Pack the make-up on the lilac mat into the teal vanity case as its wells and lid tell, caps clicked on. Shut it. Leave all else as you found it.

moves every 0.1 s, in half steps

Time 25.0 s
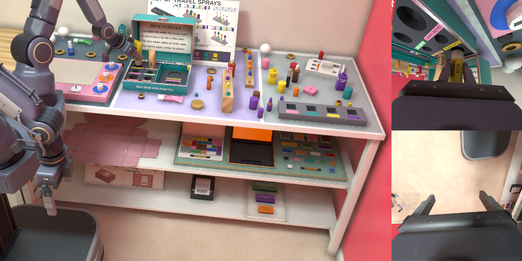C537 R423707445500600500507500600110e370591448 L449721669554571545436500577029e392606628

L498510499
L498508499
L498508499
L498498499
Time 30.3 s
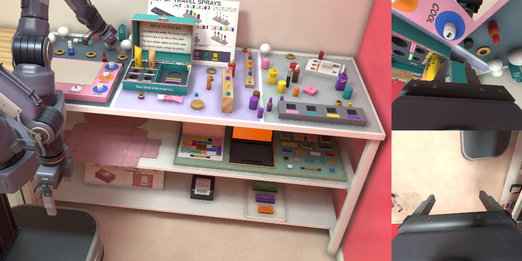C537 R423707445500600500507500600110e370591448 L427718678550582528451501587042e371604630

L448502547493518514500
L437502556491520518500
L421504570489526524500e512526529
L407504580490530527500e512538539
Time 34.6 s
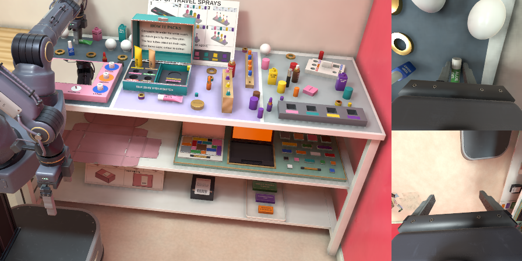C537 R423707445500600500507500600110e370591448 L364740738493600501519500598029e377666661

L499498497501500498497
hold
L499496497500500500497
hold
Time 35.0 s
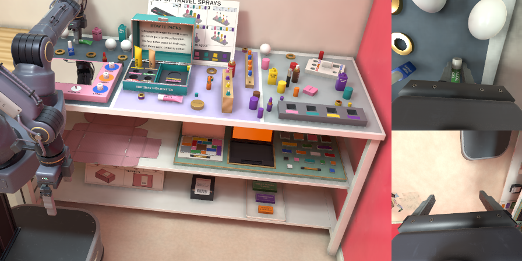C537 R423707445500600500507500600110e370591448 L364740737493600501518500598023e378666661

L498498499500500500497
hold
L498498499500500500497
hold
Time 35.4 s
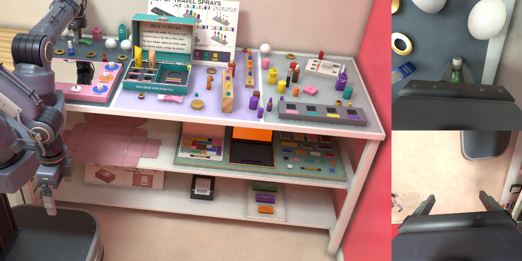C537 R423707445500600500507500600110e370591448 L364740738493600501519500598020e377666661

L499498497500500500497
L501488496
L504470493
L515458481
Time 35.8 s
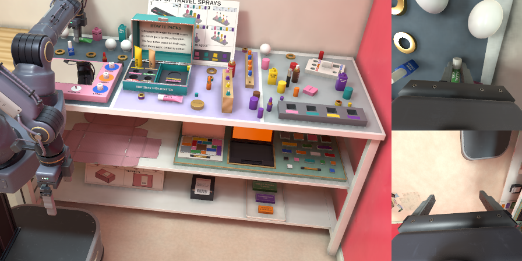C537 R422707445500600500507500600110e370591448 L364736737494600501519500598020e379663661

L530458458
L542462439502500501500
L557458420502500501497
L568452404
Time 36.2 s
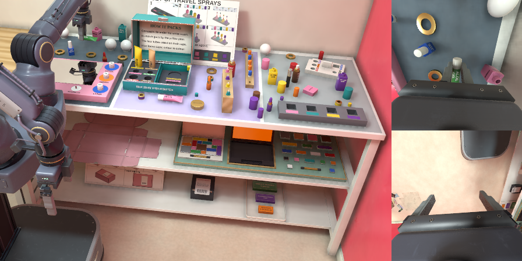C537 R423707445500600500507500600110e370591448 L375728723494600502519499598020e394643653

L572452397e573404426
L575454393497498501500e568416418
L579460391e564426413
L579466391e556436410
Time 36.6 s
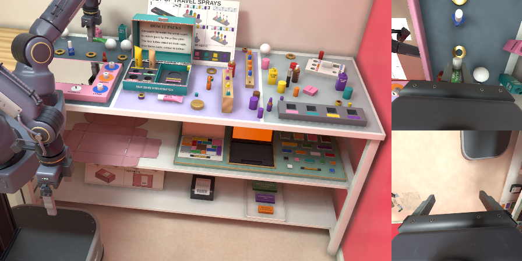C537 R423707445500600500507500600110e370591448 L391719700493600502518499598020e409624635

L579476391e553448408
L580482390e545452405
L579490391e545466405
L579496391500498500500e543474406
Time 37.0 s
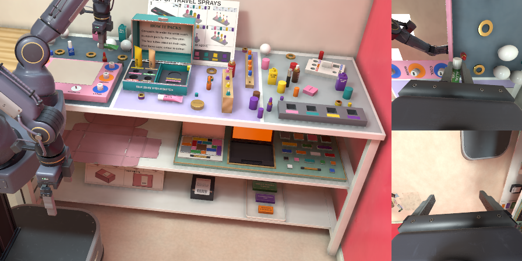C537 R423707445500600500507500600110e370591448 L409716677493600502518500598020e419613615

L583498387
L581498388
L580498390
L582498389
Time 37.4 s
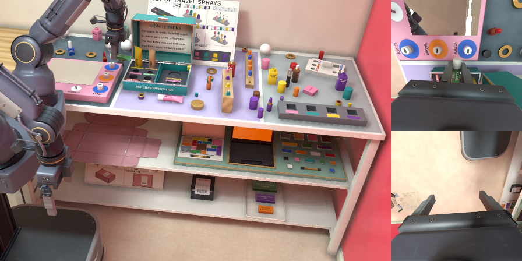C537 R423707445500600500507500600110e370591448 L426716653493600502517499599020e425608594

L582500389
L580500392e508498412
L580500392e504502414
L580504392498498499500e507510416
